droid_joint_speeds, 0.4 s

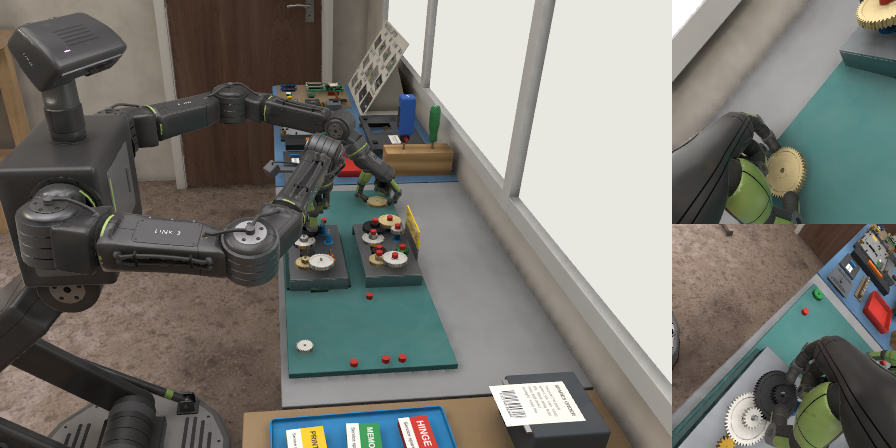R joints 85 11 -74 78 97 -79 -35, 471 61 59, 4 -15 -99, -17 97 -15, 13, tips 18 27 107, 17 67 108, 6 43 72, -10 41 62, -21 40 56. L joints 91 42 -97 67 89 -48 8, 658 258 12, 0 -1 -100, -94 34 0, 30, tips 15 -17 110, 15 -79 111, 6 -45 62, -10 -42 56, -21 -41 51. Torso joints 291. Base. Camera 401 -1081 715, 10 87 -49, 99 -10 2

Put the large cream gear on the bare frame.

[0.08, 0.16, 0.06, 0.19, 0.00, -0.03, 0.29, 0.85, -0.001, -0.007, 0.000, 0.000, 0.007, 0.000, 0.000, -0.001, 0.003, 0.000, -0.001, 0.003, -0.001, -0.001, 0.003, 0.14, 0.06, -0.03, 0.30, -0.07, -0.09, 0.20, 0.84, 0.000, 0.000, 0.000, 0.000, 0.000, 0.000, 0.000, 0.000, 0.000, 0.000, 0.000, 0.000, 0.000, 0.000, 0.000, -0.001, 0.000, 0.000, 0.000]
